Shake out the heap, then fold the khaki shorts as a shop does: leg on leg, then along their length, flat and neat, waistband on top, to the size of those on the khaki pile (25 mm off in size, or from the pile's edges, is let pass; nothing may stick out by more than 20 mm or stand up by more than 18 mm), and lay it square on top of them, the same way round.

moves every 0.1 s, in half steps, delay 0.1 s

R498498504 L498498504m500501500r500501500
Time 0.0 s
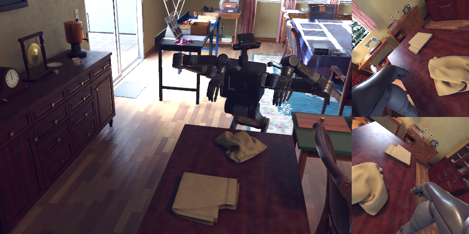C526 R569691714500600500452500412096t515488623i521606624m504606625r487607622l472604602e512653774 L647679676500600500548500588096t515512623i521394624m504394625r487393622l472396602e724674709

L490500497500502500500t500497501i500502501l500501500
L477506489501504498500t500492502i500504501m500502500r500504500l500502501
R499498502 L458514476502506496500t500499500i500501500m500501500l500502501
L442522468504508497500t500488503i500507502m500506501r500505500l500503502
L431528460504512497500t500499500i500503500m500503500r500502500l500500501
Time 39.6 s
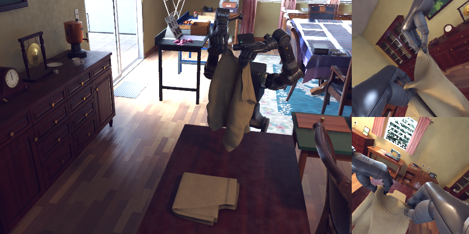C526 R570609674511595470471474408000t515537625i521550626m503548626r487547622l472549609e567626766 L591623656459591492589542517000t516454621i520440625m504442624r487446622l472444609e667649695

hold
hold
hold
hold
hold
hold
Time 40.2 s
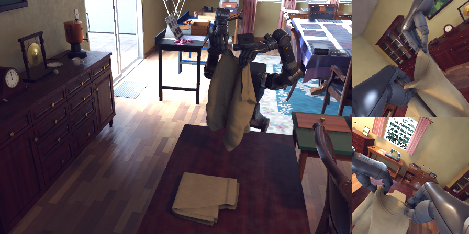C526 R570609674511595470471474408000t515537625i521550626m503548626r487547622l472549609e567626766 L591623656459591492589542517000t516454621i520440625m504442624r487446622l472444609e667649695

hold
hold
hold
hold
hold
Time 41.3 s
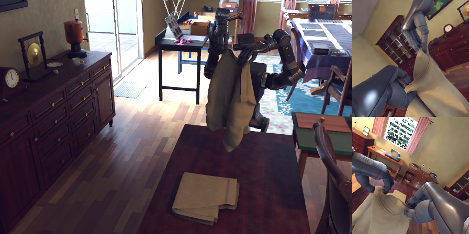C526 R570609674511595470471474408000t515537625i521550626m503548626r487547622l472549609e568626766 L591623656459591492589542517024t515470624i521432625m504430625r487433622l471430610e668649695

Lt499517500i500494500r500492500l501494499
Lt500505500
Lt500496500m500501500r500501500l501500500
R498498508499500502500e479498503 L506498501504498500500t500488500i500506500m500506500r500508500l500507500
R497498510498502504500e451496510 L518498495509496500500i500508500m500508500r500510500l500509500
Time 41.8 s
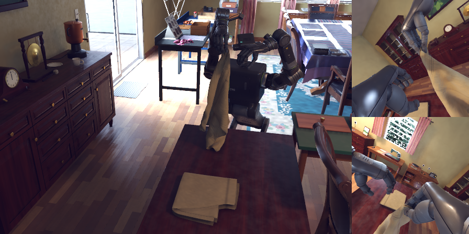C526 R570609674510595470472474408000t515537625i521550626m503548626r487547622l472549609e566626767 L592623656459591492589542518037t515479624i521427625m504428625r487429622l472427609e668649695

R495500511496504505500e440494513 L533498487515494501500t501492499i500504499m500502499r500504500l500504500
R494500513495506506500e446494516 L544498481520492501500t500502500i500499500m500498500r500497500l500497500
R493504514493508510500e453494515 L553500477523490502500t500509500i500492500m500492500r500490500l500490500
R495502515492508512500 L558502477526490501500t500506501i500496501m500497501r500494500l500495500
R493502514492508512500 L553506477529490500500t500507500i500494500m500495500r500493500l500494500
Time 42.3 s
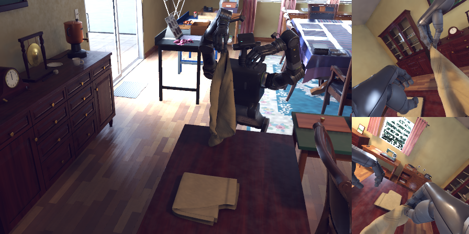C526 R568611676502594465469467411000t515537625i521550626m503548626r487547622l472549609e552624771 L603624650457590506587539531038t515479624i521426625m504426625r487426622l472424610e671648695

R493498514493508510500 L544504481529490500500t500504500i500496500m500495500r500495500l500494500
R493500514496506509500 L537508489529490505500t500506500i500495500m500494500r500494500
R493502514496506509500 L534510494527490509500i500496500m500495500r500496500l501495500
R495502511497504507500 L534518494529492509500t500505500i500496500m500496500r500496500l501496500
R495500511497504507500 L531522495528492511500i500497500m500496500r500497500l500494500
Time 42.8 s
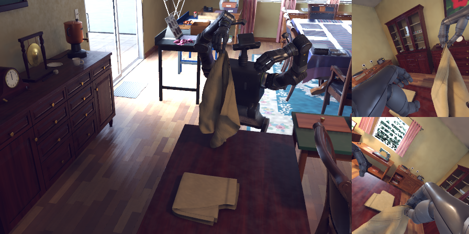C526 R566611678492592461467461414000t515537625i521550626m503548626r487547622l472549609e547623775 L613626647452584524582533547052t515486624i521420625m504419625r487419622l473416610e675650695

R492500512497504507500 L529528496528492511500t500505500i500495500m500496500r500496500l500497500
R494502513497504507500 L527532500528492511500t500502500i500499500m500498500r500498500l500497500
R493502514495504506500 L527538500528494511500t500505500i500495500m500496500r500495500l500498499
R494502513497504507500 L526544501528494511500t500501500i500500501m500499500r500499500
R492500512497506507500 L525550503528494511500t500505500i500495500m500496500r500495500l500497499e555564497
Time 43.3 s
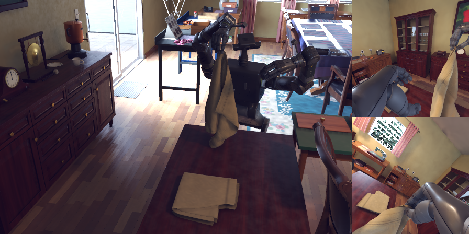C526 R564613680485590459467456417000t515537625i521550626m503548626r487547622l472549609e543622778 L620635647442571540575528560062t515492624i521415626m504414625r487414622l472411609e685664691

R495500511497506507500 L525552503528492511500t501500500i500500499m500501500r500500499l500499500
R497500512497504507500 L524556505528492511500t500504500i500496499m500496500r500496500l500498500
R494502513497504507500 L521562508528492511500t500500501i499500500m501500500r500501500l500501500
R492502512497504507500 L518566509528494511500t500504500i500496500m500496500r500496500l500498499
R493502510497504507500 L517568510528494511500t501500500i500500501m500501500r501500500l501500500
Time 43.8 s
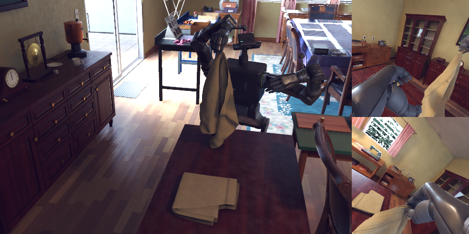C526 R563614682477587457466451420000t515537625i521550626m503548626r487547622l472549609e541621780 L625650648432553551568519571068t515495625i521412625m504412625r487411622l473411609e700681693

R495502511497504505500 L514570511528494511500t500503500i500497500m500497500r500497500l500495498
R497502510497504505500 L514568513526494510500t500501500i501500500m500499500r500499500l499497499
R497500510497504505500 L510560511521494508500t500502500i500498500m500497500r500498500l499496499
R497498507496504505500 L506546510514496507500e537526524
R497498507 L503530508511498505500t500501500
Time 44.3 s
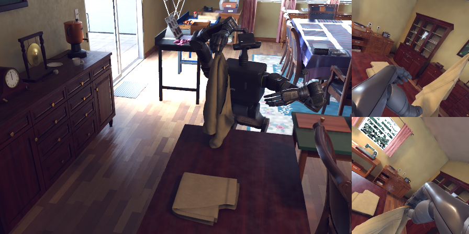C526 R562615683471585455466447422000t515537625i521550626m503548626r487547622l472549609e541621782 L628666650425536556563510577073t515497624i521409626m504409625r488409622l472407608e712693699

Lr500499500
hold
hold
hold
hold
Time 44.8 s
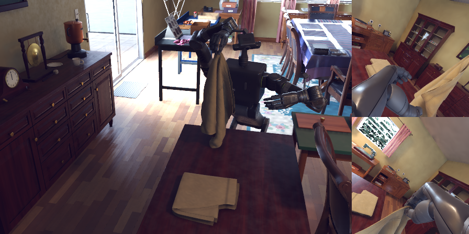C526 R562615683471584455466447422000t515537625i521550626m503548626r487547622l472549609e540621782 L628667650425533557563508578074t515498624i521409626m504408625r488408622l472406608e713694700

hold
hold
hold
hold
hold
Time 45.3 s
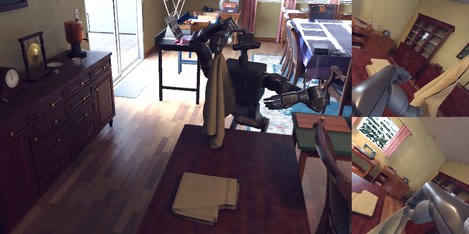C526 R562615683471584455466447422000t515537625i521550626m503548626r487547622l472549609e540621782 L628667650425534557563508578074t515498624i521409626m504408625r488408622l472406608e713694700

hold
hold
hold
hold
hold
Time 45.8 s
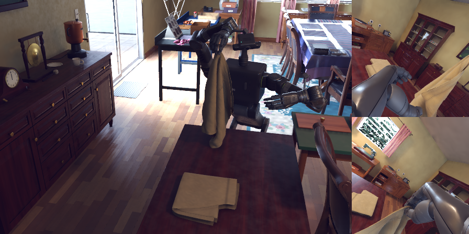C526 R562615683471584455466447422000t515537625i521550626m503548626r487547622l472549609e540621782 L628667650425534557563508578074t515498624i521409626m504408625r488408622l472406608e713694700

hold
hold
hold
hold
hold
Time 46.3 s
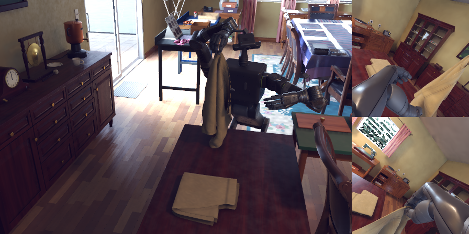C526 R562615683471584455466447422000t515537625i521550626m503548626r487547622l472549609e540621782 L628667650425534557563508578074t515498624i521409626m504408625r488408622l472406608e713694700

hold
hold
hold
hold
hold
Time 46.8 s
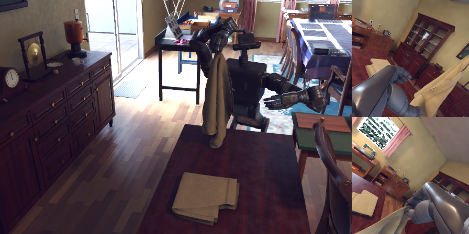C526 R562615683471584455466447422000t515537625i521550626m503548626r487547622l472549609e540621782 L628667650425534557563508578074t515498624i521409626m504408625r488408622l472406608e713694700

hold
hold
hold
hold
hold
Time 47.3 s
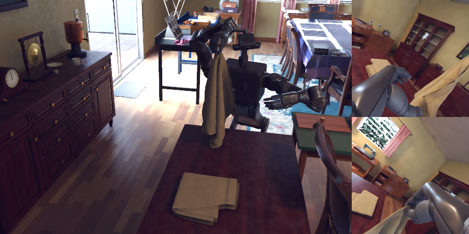C526 R562615683471584455466447422000t515537625i521550626m503548626r487547622l472549609e540621782 L628667650425534557563508578074t515498624i521409626m504408625r488408622l472406608e713694700

hold
hold
hold
hold
hold
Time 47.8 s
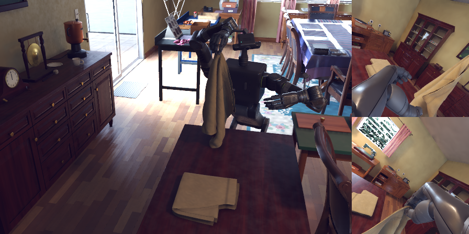C526 R562615683471584455466447422000t515537625i521550626m503548626r487547622l472549609e540621782 L628667650425534557563508578074t515498624i521409626m504408625r488408622l472406608e713694700

hold
hold
hold
hold
hold
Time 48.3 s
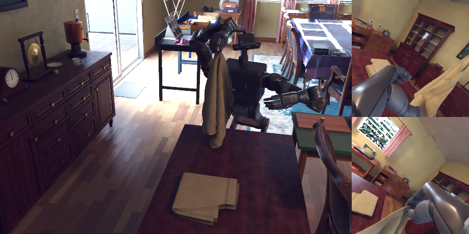C526 R562615683471584455466447422000t515537625i521550626m503548626r487547622l472549609e540621782 L628667650425534557563508578074t515498624i521409626m504408625r488408622l472406608e713694700

hold
hold
hold
hold
hold
